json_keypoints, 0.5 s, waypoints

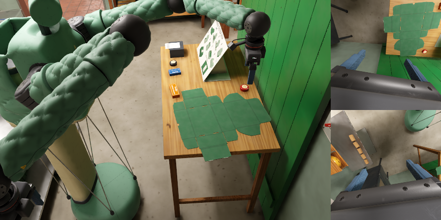R 299 -748 557, 0 0 -100, 0 100 0, 110. L 920 -69 554, 0 0 -100, 0 100 0, 110. Base. Camera 749 -1006 1263, -14 70 -70, 99 13 -7
{"right": {"points": [299.5, -748.3, 676.8, 299.3, -813.1, 556.6, 299.2, -683.1, 556.9]}, "left": {"points": [919.8, -69.5, 674.4, 919.6, -4.2, 554.6, 919.7, -134.2, 554.3]}, "base": [0.0, 0.0, 0.000]}

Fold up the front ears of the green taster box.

{"right": {"points": [336.8, -747.9, 719.4, 288.3, -798.3, 616.3, 305.7, -736.2, 599.3]}, "left": {"points": [898.5, -44.2, 644.8, 898.1, -2.5, 524.7, 899.6, -86.4, 524.9]}, "base": [0.0, -0.1, 0.000]}
